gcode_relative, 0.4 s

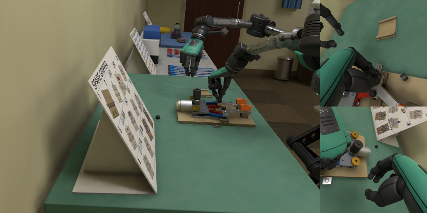R 601 -150 128, 0 -2 -100, 49 87 -1, 20, tips 15 29 124, 23 64 125, 6 65 125, -10 40 66, -22 39 60. L 492 -78 57, -2 0 -100, -64 77 1, 0, tips 14 -42 125, 23 -48 125, 6 -50 125, -10 -41 61, -22 -40 55. Base. Camera 745 1142 446, -1 -94 -35, -100 -1 5

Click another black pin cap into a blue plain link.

T1 G91 G1 X0.0 Y0.0 Z0.0 A0.0 B0.0 C0.0 S20.4
T2 G91 G1 X-0.8 Y-0.5 Z8.9 A0.0 B0.0 C0.0 S0.2
T2 M100 (thumb) 0.1 -0.8 0.1
T2 M100 (ring) 0.3 0.5 0.9
T2 M100 (little) -0.4 0.9 0.9
